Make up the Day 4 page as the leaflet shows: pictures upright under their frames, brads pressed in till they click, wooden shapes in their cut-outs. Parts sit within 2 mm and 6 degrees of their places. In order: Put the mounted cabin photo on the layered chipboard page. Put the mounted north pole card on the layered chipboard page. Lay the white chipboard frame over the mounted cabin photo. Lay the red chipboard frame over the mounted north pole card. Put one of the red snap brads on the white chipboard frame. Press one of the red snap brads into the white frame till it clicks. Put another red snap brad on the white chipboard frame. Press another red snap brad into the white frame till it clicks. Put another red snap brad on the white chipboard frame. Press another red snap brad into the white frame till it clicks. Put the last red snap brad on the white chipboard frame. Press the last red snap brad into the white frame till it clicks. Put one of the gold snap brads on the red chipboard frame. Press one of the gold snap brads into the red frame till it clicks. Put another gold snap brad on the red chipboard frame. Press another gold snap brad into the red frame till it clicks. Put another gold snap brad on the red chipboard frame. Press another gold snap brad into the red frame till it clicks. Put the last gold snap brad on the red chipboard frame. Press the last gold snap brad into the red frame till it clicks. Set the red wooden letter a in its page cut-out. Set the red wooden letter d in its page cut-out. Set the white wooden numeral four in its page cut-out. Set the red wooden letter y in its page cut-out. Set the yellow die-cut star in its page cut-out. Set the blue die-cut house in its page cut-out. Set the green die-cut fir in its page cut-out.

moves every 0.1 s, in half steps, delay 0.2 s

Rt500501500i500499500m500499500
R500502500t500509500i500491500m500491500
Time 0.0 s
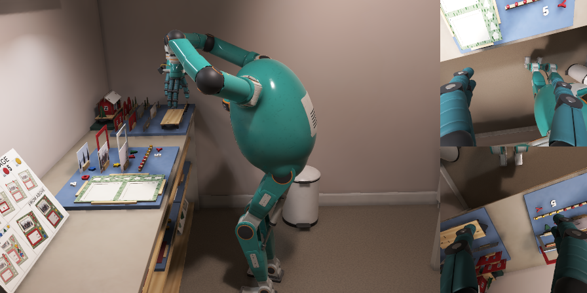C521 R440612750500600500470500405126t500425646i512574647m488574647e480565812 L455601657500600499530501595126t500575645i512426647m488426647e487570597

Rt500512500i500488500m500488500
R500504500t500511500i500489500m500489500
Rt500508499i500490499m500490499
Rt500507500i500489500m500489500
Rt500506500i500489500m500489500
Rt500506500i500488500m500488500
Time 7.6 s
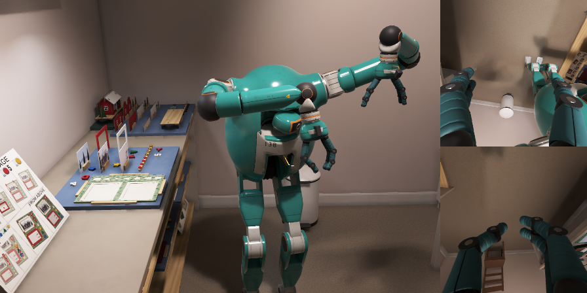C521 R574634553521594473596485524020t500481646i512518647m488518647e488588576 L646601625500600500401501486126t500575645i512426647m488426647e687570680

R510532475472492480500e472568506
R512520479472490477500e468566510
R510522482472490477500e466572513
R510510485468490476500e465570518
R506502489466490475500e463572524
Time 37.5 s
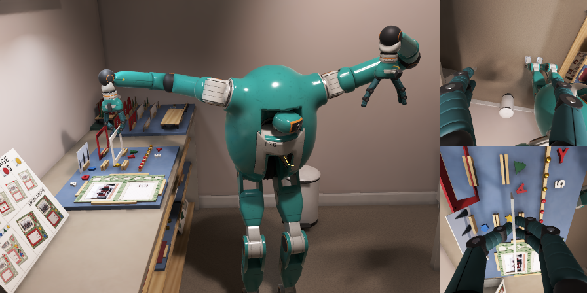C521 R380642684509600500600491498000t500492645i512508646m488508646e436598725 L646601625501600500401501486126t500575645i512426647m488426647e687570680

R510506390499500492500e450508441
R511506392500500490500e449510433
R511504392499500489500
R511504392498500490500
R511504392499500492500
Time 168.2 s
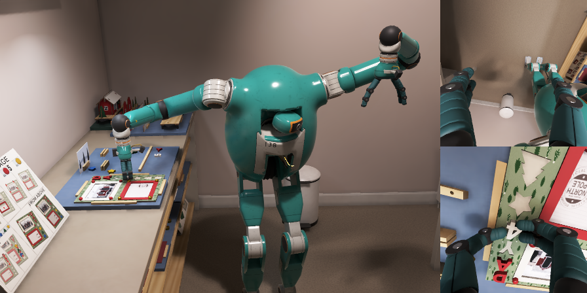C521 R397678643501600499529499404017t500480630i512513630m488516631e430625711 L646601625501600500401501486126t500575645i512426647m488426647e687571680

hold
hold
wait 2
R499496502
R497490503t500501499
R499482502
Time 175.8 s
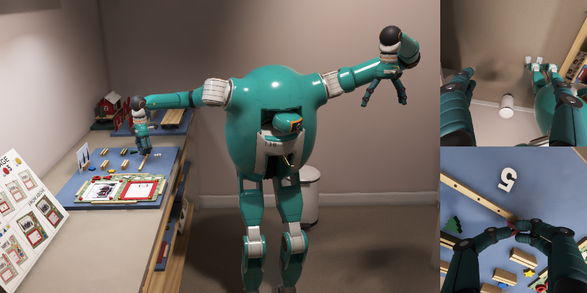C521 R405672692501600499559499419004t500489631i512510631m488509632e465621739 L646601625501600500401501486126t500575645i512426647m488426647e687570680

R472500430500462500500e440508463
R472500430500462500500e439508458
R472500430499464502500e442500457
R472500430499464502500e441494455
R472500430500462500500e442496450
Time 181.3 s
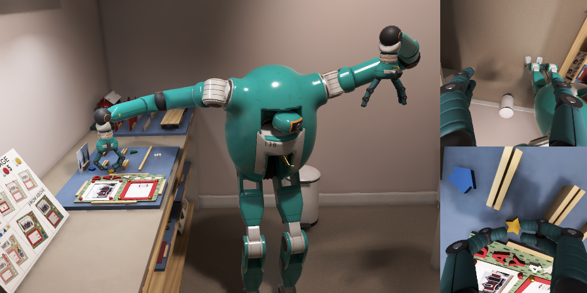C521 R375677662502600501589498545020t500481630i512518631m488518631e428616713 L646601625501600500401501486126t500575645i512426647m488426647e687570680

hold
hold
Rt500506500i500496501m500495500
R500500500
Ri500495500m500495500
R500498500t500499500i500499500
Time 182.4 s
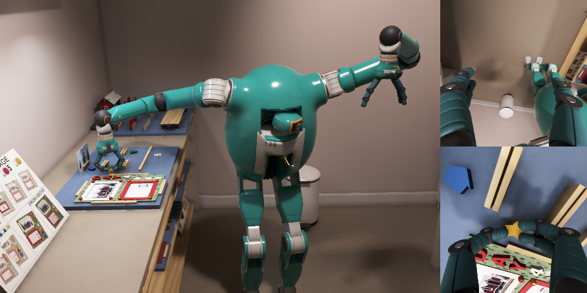C521 R375677662502600501589498545014t500483630i512515630m488515630e428617713 L646601625501600500401501486126t500575645i512426647m488426647e687570680

hold
hold
hold
R512500492500512500500
R527500483500528500500
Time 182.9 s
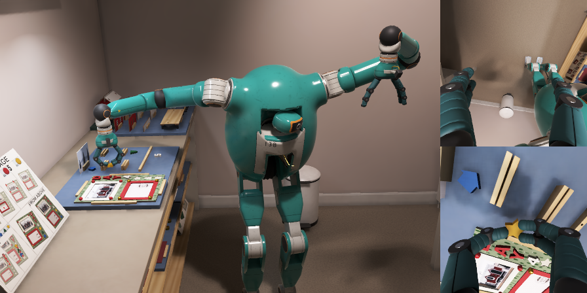C521 R375671662502600501589498545014t500484630i512515630m488515631e428613714 L646601625501600500401501486126t500575645i512426647m488426647e687570680

R546500473500546500500e509520505
R563500464500564497500e512528505
R575500456500576497500e510530500
R582500451500584497500e510534498
R582500451498584499500e508534494
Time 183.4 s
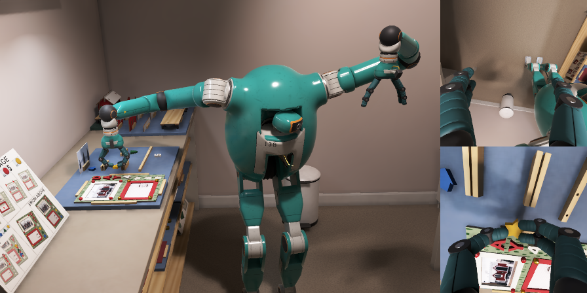C521 R384671657502600501599498514014t500484630i512515631m488515631e430617715 L646601625501600500401501486126t500575645i512426647m488426647e687570680

R578502455500580497500e500506497
R559508466500562497500e494492495
R537514476500540497500e497502495
R520510488500520497500e501512496
R505504497
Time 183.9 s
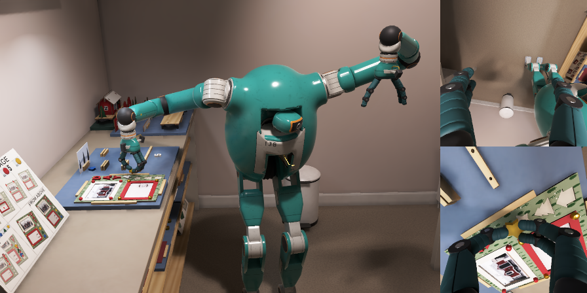C521 R404672645502600499585498447014t500484630i512515631m488515631e431621714 L646601625501600500401501486126t500575645i512426647m488426647e687570680

hold
R499500502500500500500
R500500500
R500510500
R502520501502498501500
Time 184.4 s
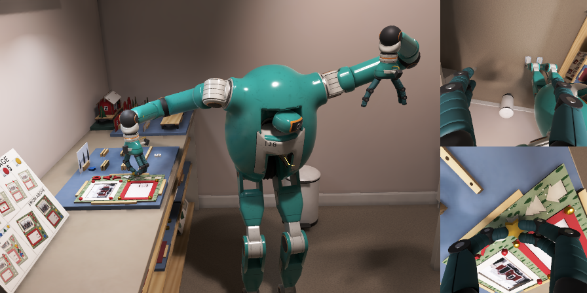C521 R407673643503600499580497440014t500484630i512515631m488515631e431623714 L646601625501600500401501486126t500575645i512426647m488426647e687570680

R502522501
R500516500
R498508499
hold
hold
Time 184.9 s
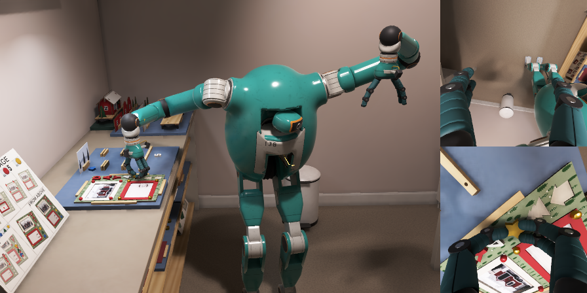C521 R407677643502600500580498440014t500484630i512515631m488515631e431624714 L646601625501600500401501486126t500575645i512426647m488426647e687570680

Rt500506497i500496499m500496499
Rt500502499i500499500m500499500
Rt500499500i500501500m500501500
Rt500498500i500502500m500502500
Rt500496500i500504500m500504500
Rt500496500i500505500m500505500
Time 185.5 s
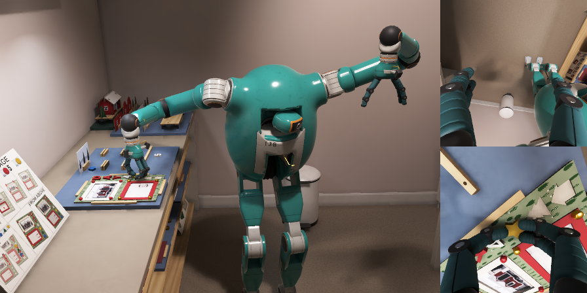C521 R407678643502600500580498440014t500483630i512515631m488515631e431624713 L646601625501600500401501486126t500575645i512426647m488426647e687570680

hold
Ri500502500
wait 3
R500496500
R500492500
R500482500
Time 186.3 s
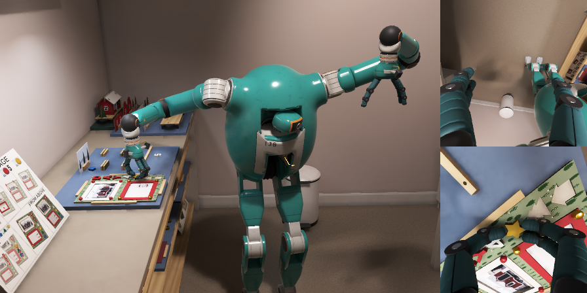C521 R407678643502600500580498440024t500479630i512520631m488520631e431624713 L646601625501600500401501486126t500575645i512426647m488426647e687570680

R495476503500502500500
R472478516500510500500
R445488530500520500500
R415494544500530500500
R392498553500538500500
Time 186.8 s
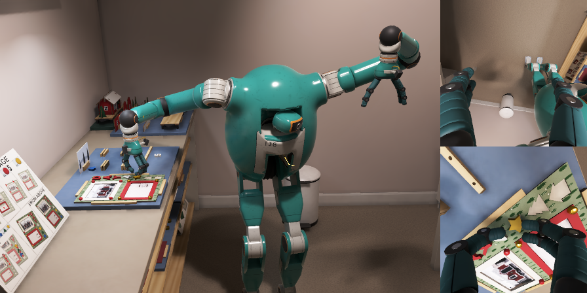C521 R404673645502600500578498438024t500479630i512520631m488520631e431622714 L646601625501600500401501486126t500575645i512426647m488426647e687570680

R385500558500540500500
R382502559500540503500
R382500559500540503500
R386500557500540503500
R400500550500536503500
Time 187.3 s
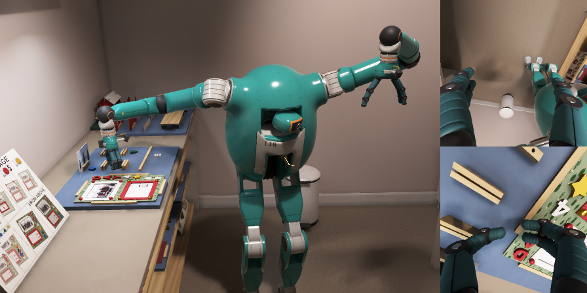C521 R377673659502600499553498415024t500479630i512520631m488520631e428619712 L646601625500600500401500486126t500575645i512426647m488426647e687570680

R419500539500528503500e476494460
R447500527502518501500
R470500514502510501500
hold
R497500500
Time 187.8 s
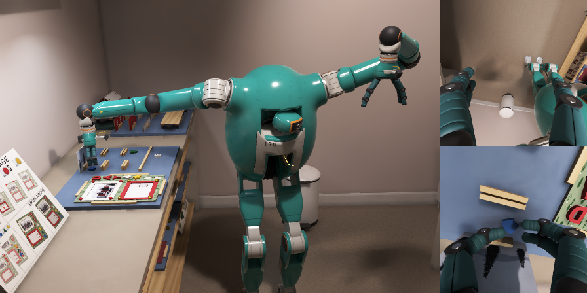C521 R354672671502600498527498404024t500479630i512520631m488520631e421616702 L646601625500600500401501486126t500575645i512426647m488426647e687570680

hold
hold
R499516502t500497500i500503500m500503500
R499532502
R500534500m500502500
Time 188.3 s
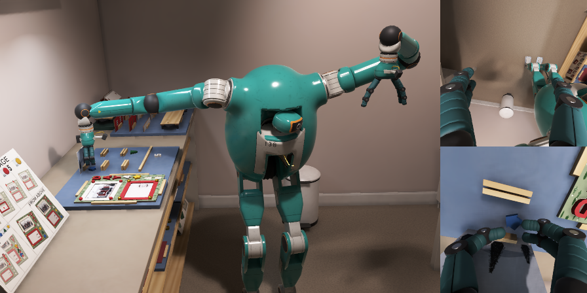C521 R352672672501600498526498403024t500479630i512520631m488520631e421616701 L646601625501600500401501486126t500575645i512426647m488426647e687570680

R502526501
R500516503
hold
R500500500
hold
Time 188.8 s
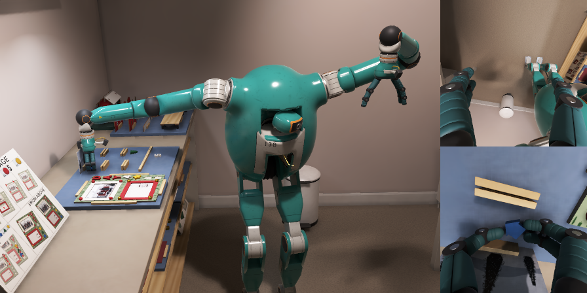C521 R352679672501600498526498403029t500476630i512523631m488523631e421619701 L646601625501600500401501486126t500575645i512426647m488426647e687570680

Rt500506500i500496500m500495500
Rt500507500i500495500
Ri500495500m500495500
Ri500495500m500495500
Rt500497499i500499499m500499499
Rt500500498i500498498m500498498
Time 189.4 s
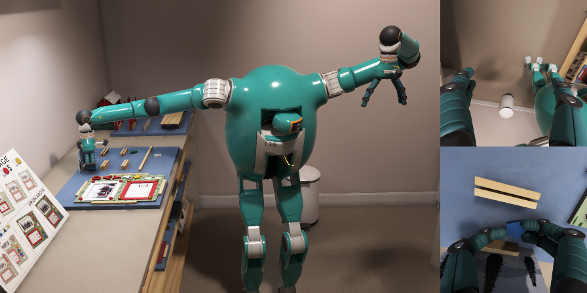C521 R352679672501600498526498403019t500482630i512518631m488518631e421619701 L646601625501600500401501486126t500575645i512426647m488426647e687570680

Rt500503497i500497498m500497498
Rt500506497i500496498m500496498
hold
Rt500506498i500495499m500495499
R500498500
R500492500
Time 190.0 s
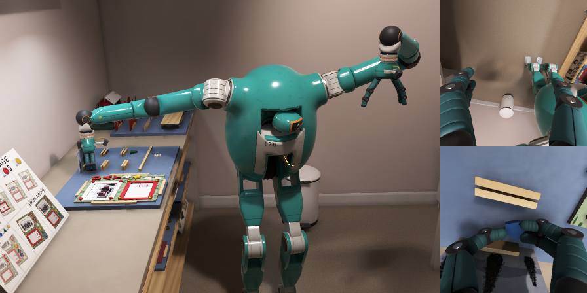C521 R352679672501600498526498403019t500481629i512517630m488517630e421619701 L646601625501600500401501486126t500575645i512426647m488426647e687570680

R500484500i500495498m500495498
R500468500
R500456500
R500468497500498500500
hold
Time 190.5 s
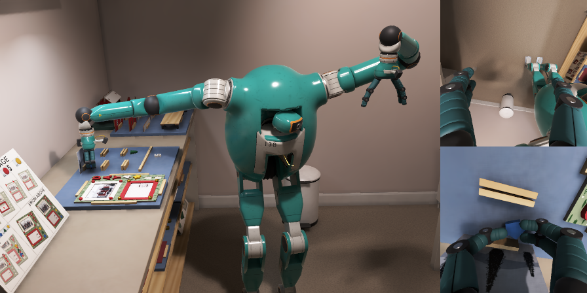C521 R352676672501600498526498403018t500482629i512517631m488517631e421617702 L646601625501600500401501486126t500575645i512426647m488426647e687570680

hold
hold
R511500496500492500500
R525500492500480500500
R548500482500464500500
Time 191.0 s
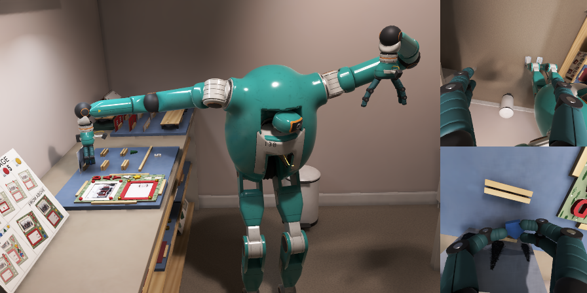C521 R352672672501600498527498404018t500482629i512517631m488517631e420615702 L646601625501600500401501486126t500575645i512426647m488426647e687570680

R571500473500448500500e530516543
R593500465500432500500
R605500460500420500500t500505498i500494497m500494497
R612500458501414498500
R614500456500412497500
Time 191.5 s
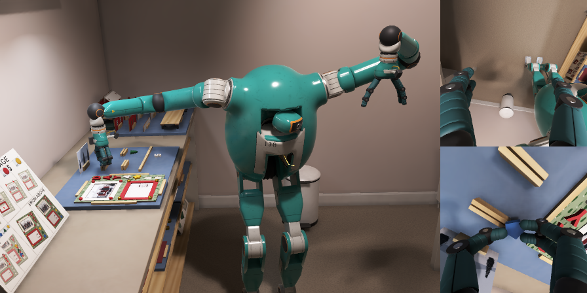C521 R370672665500600499567499426018t500482629i512517631m488517631e427617711 L646601625501600500401501486126t500575645i512426647m488426647e687570680

R616500456500412497500
R616500456500414497500e514500517
R614500456500414497500e506498508
R615500454500412497500e498496499
R615502454501414498500
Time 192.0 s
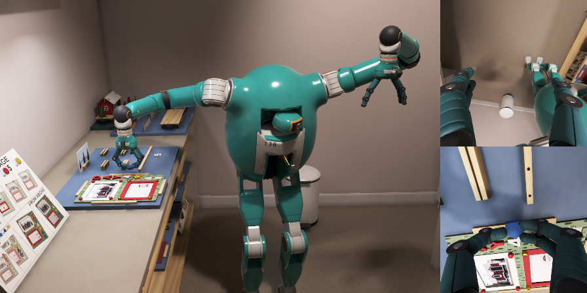C521 R401672653501600501600499497018t500482629i512517631m488517631e433616719 L646601625501600500401501486126t500575645i512426647m488426647e687570680

R607502458501418498500
R581508468500438497500
R553516479498460499500
R526512490498480499500
hold
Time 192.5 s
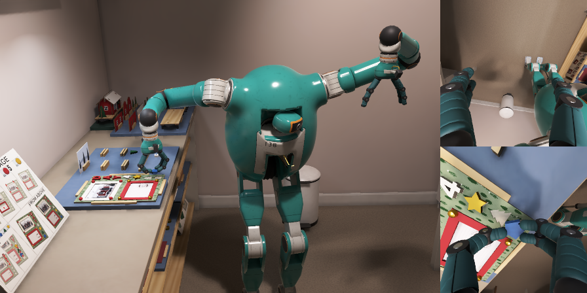C521 R427673643501600502579498561018t500482629i512517631m488517631e430615717 L646601625501600500401501486126t500575645i512426647m488426647e687570680

hold
hold
R500512500
R500520500
R500520500
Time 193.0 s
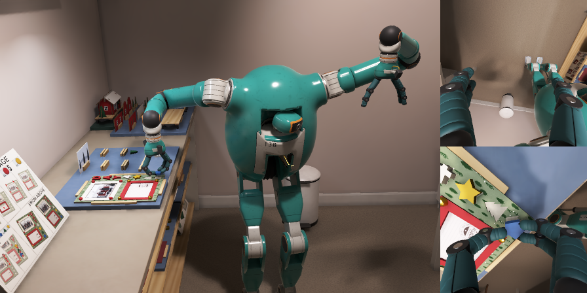C521 R429674642502600502575498566018t500482629i512517631m488517631e430616716 L646601625501600500401501486126t500575645i512426647m488426647e687570680

R500514500
R500510500
hold
hold
Rt500504498i500496498m500496498
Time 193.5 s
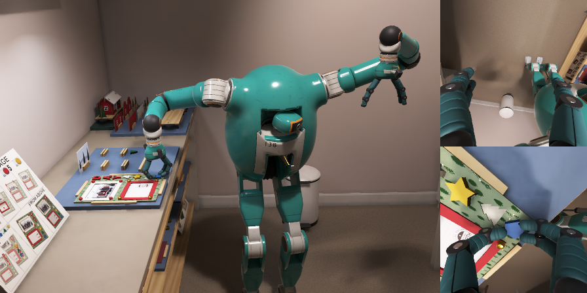C521 R429678642502600502576498565018t500481630i512517630m488516631e430617716 L646601625501600500401501486126t500575645i512426647m488426647e687570680

Rt500501499i500499499m500499499
Rt500499500i500501500m500501500
Rt500498500i500502500m500502500
Rt500496500i500504500m500504500
R500500500t500495500i500505500m500505500
Rt500493500i500508500m500508500
Rt500495500
hold
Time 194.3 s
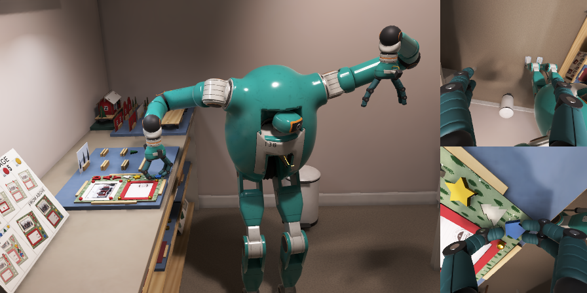C521 R429678642502600502576498565027t500477629i512521630m488521631e430618716 L646601625501600500401501486126t500575645i512426647m488426647e687570680

hold
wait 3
R500496500
R500490500
R500482500
R496476505502498501500
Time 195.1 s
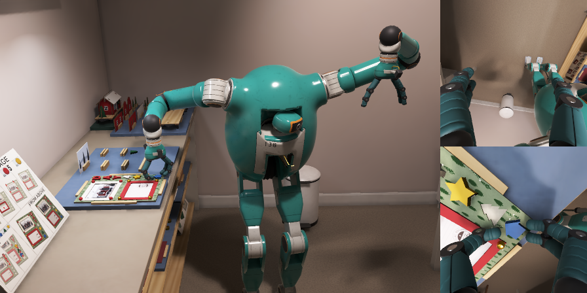C521 R429678642502600502576498565037t500472629i512526630m488526631e430617716 L646601625501600500401501486126t500575645i512426647m488426647e687570680

R483478527502492501500
R468484554500486500500
R452492584500480500500e564496568
R439498606500476500500e584524568
R435502617500474500500e587520564
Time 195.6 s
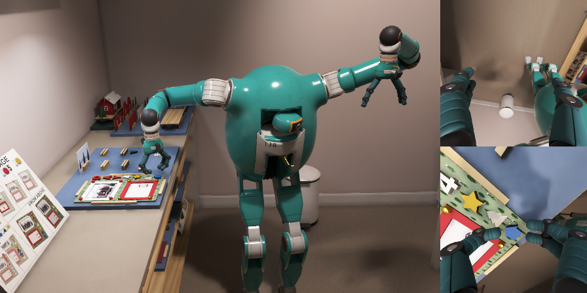C521 R425673648501600502572497570037t500472629i512526630m488526631e433613721 L646601625501600500401501486126t500575645i512426647m488426647e687570680

R435502617500472500500e576512549
R433500616502472501500e560510534
R433500616502472501500e548502526
R435500615502472501500e536506516
R435500615500472503500e524500512
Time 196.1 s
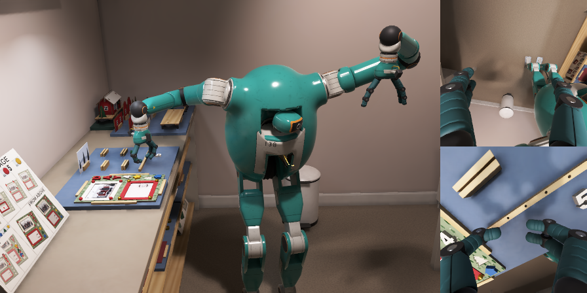C521 R408673678502600502554498584037t500472629i512526630m488526631e454617735 L646601625500600500401501486126t500575645i512426647m488426647e687570680

R437502611500472503500e514492509
R438500607502474501500e503506500
R454500581502480501500e497512495
R468502554502486501500
R479500535502490501500
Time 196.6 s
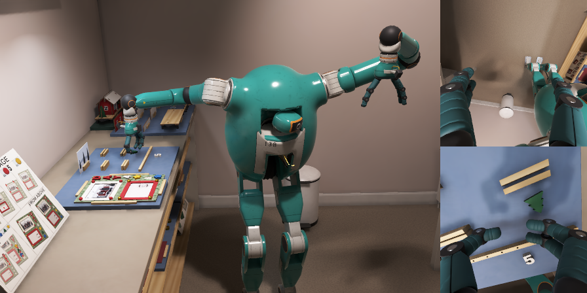C521 R392672708501600501531498595037t500472629i512526630m488526631e459617738 L646601625500600500401500486126t500575645i512426647m488426647e687570680

R486500520502494501500
R492500509
hold
hold
hold
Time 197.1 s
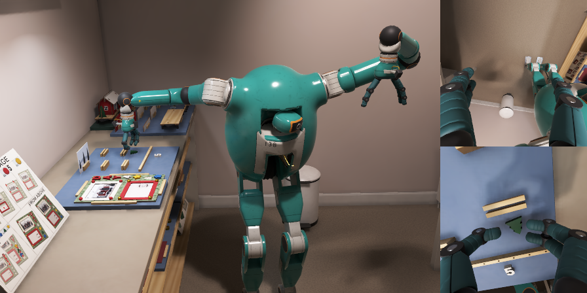C521 R386672718500600502523498597037t500472629i512526630m488526631e458617737 L646601625500600500401501486126t500575645i512426647m488426647e687570680

R503516500500498500500
R503532500500496500500
R501532498
R500524500
R500514500
hold
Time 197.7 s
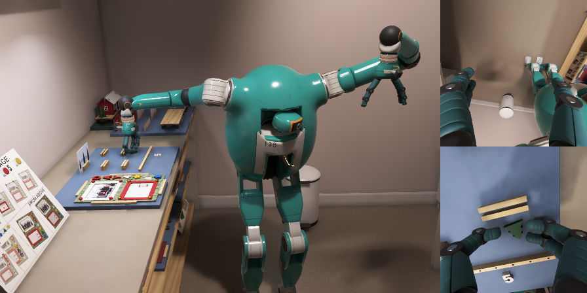C521 R387677718500600502522498598037t500472629i512526630m488526631e459619737 L646601625501600500401501486126t500575645i512426647m488426647e687570680

hold
Rt500506500i500496500m500496500
Ri500495500m500495500
Ri500495500m500495500
Rt500503500i500495500m500495500
Rt500498500i500499500m500499500
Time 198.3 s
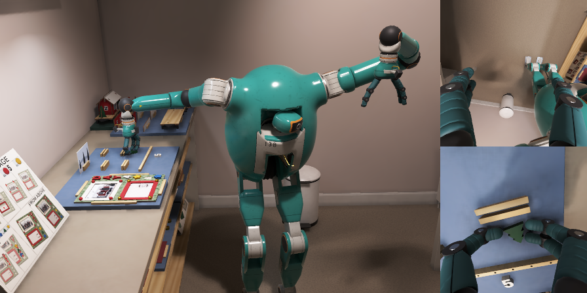C521 R387679718500600502522498598030t500476630i512524630m488524631e459620737 L646601625501600500401501486126t500575645i512426647m488426647e687570680

Rt500501498i500498499m500498499
hold
Rt500504499i500497499m500497499
R500500500
R500494500
R500484500m500497499
R500468500i500497499
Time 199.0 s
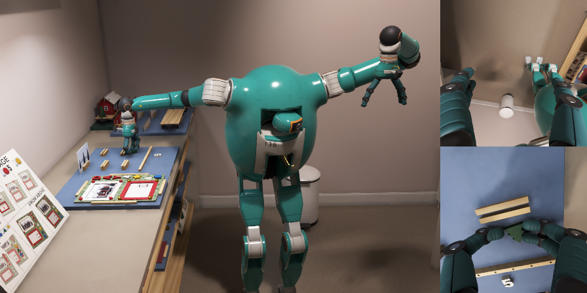C521 R387679718500600502522498598026t500477629i512521630m488521630e459620737 L646601625501600500401501486126t500575645i512426647m488426647e687570680

R500458500t500504498m500497499e497484503
R502470501i500496499m500496499
Rt500505498
Rt500506497i500495498m500495498
Ri500494498m500494498
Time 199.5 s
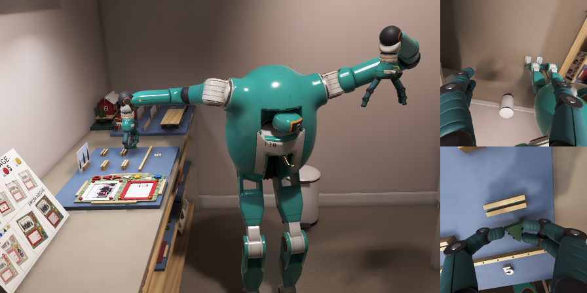C521 R387672718500600502522498598025t500478630i512521630m488520630e458616738 L646601625501600501401501486126t500575645i512426647m488426647e687570680

R500500497498498499500t500507497
R507500485500484500500
R514500470500464500500
R523500449500442500500
R529498433500424500500e502498501
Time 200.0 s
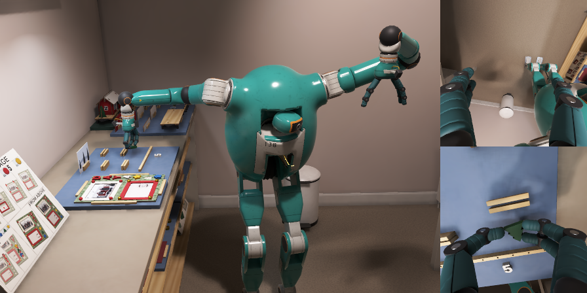C521 R388672716500600502514498599025t500478630i512520631m488520631e459616738 L646601625501600500401501486126t500575645i512426647m488426647e687570680

R534498424500412500500e500502500
R536500421500410500500e498522493
R537500420500408500500e495526491
R536500421500408500500e486508491
R535500423500408500500e479494491
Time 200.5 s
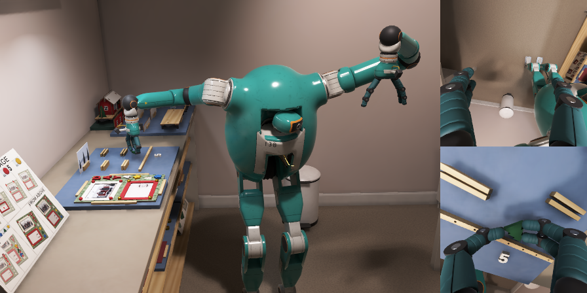C521 R396671697499600501443498582025t500478630i512520631m488520631e459617738 L646601625501600500401501486126t500575645i512426647m488426647e687570680

R535500423500408500500e475492490
R536500421498408499500e470494486
R536500421498410499500e464492481
R536500421500408500500e459490477
R537500420500408500500e453492469
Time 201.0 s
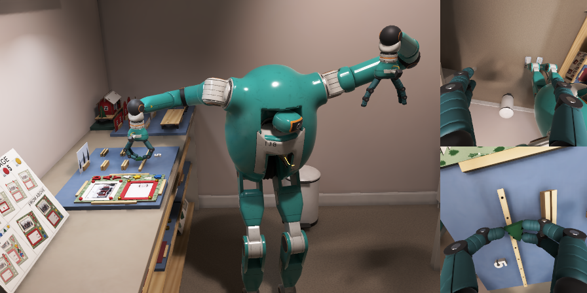C521 R405671676498600500400498510025t500478630i512520631m488520631e453617735 L646601625501600500401501486126t500575645i512426647m488426647e687570680

R537500420500408500500e450494464
R537500420501410498500e445492460
R535498423501412498500e443492453
R534500424500414500500e445494450
R526510443500434500500
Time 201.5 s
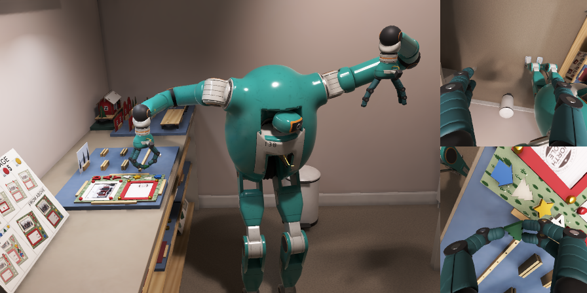C521 R415671654499600500428499431025t500478630i512520631m488520631e440615727 L646601625501600500401501486126t500575645i512426647m488426647e687570680

R516516464500458500500
R507512482498480499500
R502504494
hold
hold
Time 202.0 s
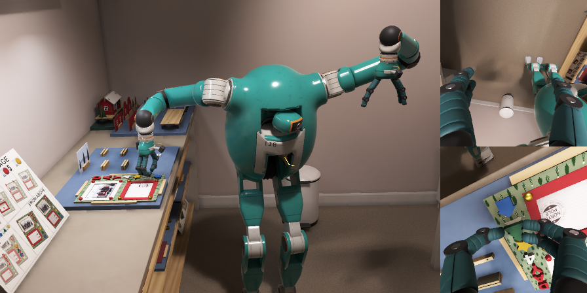C521 R420674643500600499464499407025t500478630i512520631m488520631e431614717 L646601625501600500401501486126t500575645i512426647m488426647e687570680

R499508502500498500500
R499516502500494500500
R500518500
R500514500
hold
hold
